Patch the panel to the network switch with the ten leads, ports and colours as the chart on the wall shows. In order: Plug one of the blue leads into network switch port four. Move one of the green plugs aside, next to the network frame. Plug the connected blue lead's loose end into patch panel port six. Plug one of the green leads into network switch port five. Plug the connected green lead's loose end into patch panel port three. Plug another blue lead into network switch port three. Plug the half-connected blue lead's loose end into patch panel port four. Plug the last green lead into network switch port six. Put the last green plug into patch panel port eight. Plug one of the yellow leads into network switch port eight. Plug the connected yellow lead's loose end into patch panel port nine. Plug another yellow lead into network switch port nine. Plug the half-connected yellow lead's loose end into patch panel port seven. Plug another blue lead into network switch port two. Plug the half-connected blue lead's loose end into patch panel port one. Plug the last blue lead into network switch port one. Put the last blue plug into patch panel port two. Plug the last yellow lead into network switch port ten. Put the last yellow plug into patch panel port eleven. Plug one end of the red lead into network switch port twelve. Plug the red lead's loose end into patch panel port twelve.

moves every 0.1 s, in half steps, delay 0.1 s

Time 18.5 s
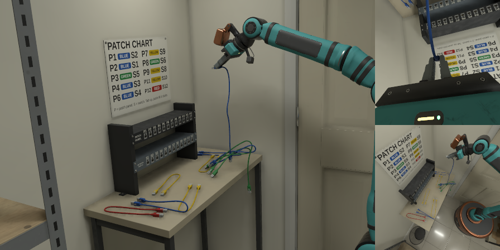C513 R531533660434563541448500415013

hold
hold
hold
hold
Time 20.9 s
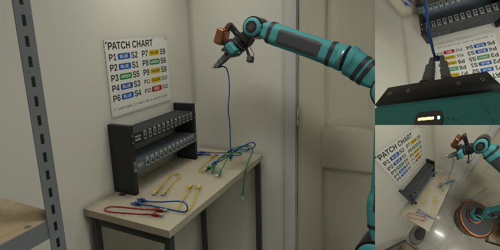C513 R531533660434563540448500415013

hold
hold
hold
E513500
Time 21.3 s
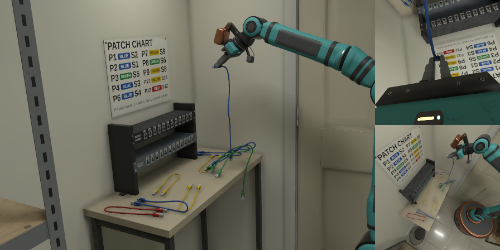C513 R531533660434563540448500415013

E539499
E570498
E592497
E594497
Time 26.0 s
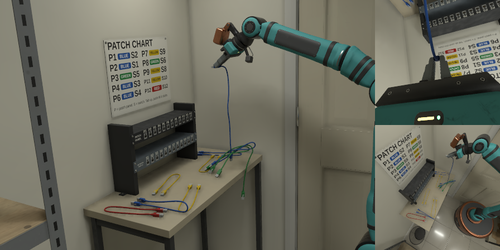C513 R530533663438563546441500419013

R477502574503560500500
R477502575503562500500
R477502577503562500500
R475502577502562501500
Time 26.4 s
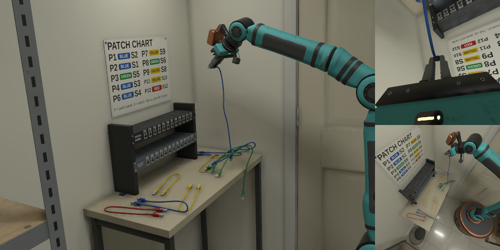C513 R526534675455563563419500442013

R477504578502562501500
R479510575502564501500
R484520572503564499500
R490534564501564498500
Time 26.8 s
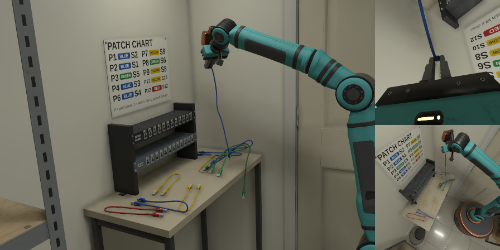C513 R522536687478563574404499471013

R500552558500562498500
R510568550500560498500
R517584539502552498500
R522594526502542500500
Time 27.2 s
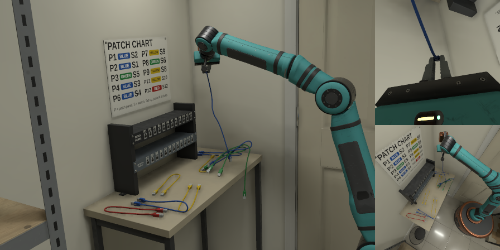C513 R521544697503563577400500504013

R525600512500528500500
R529600502
R526594496
R523582494
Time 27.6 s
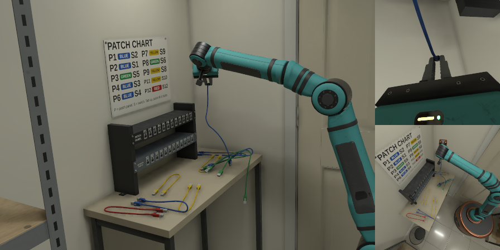C513 R525560699515563576402500519013

R515556495
hold
R505510497
hold
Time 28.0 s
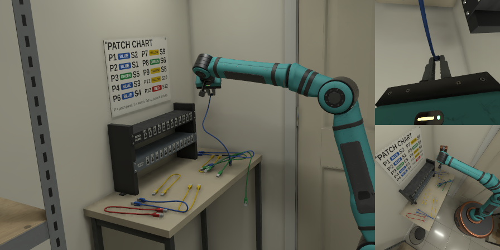C513 R527569699515563576402500519013

hold
hold
hold
hold
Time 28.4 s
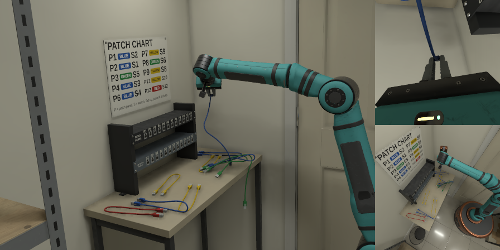C513 R527569698515563576402500519013

hold
hold
hold
hold
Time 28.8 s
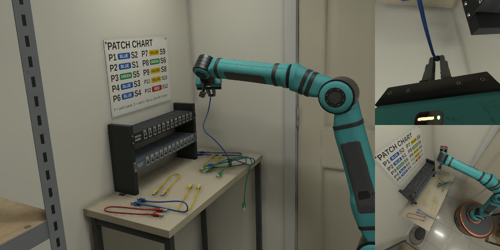C513 R527569698515563576402500520013

hold
hold
E492500
E468500
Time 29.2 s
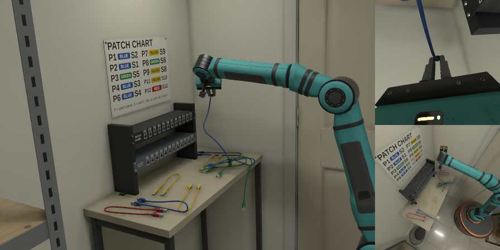C513 R527569698515563576402500520013

E435500
E407500
E396500
E406500
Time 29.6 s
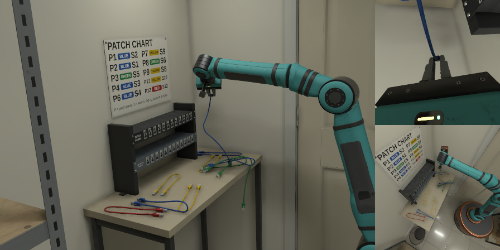C513 R527569698515563576402500520013

E436500
hold
hold
hold
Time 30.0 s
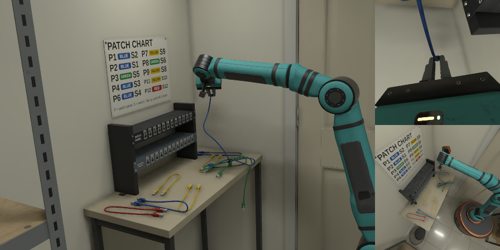C513 R527569698515563576402500519013

hold
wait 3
E514500
E539500
E567500
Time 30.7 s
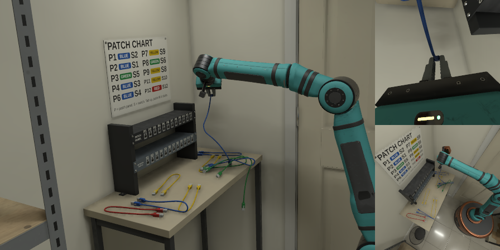C513 R527569698515563576402500520013

E580500
E572500
E546500
hold
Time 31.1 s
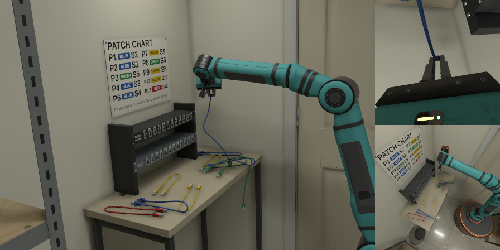C513 R527569698515563576402500519013

hold
hold
hold
hold
hold
